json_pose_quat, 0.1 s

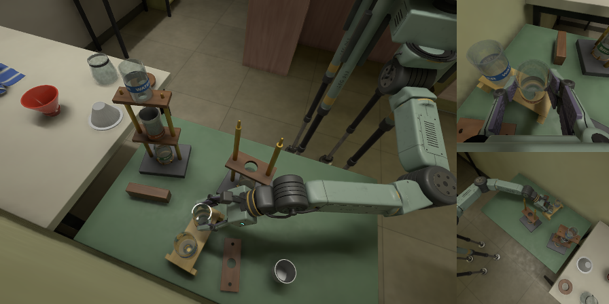R 784 -469 871, 25 -75 -61, -95 -31 0, 52. Base. Camera 948 -372 1476, -53 -14 -84, -30 95 4
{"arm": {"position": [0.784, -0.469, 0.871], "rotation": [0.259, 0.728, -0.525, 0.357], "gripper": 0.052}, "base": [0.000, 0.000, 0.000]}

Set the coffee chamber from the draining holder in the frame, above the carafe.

{"arm": {"position": [0.784, -0.469, 0.873], "gripper": 0.042}}
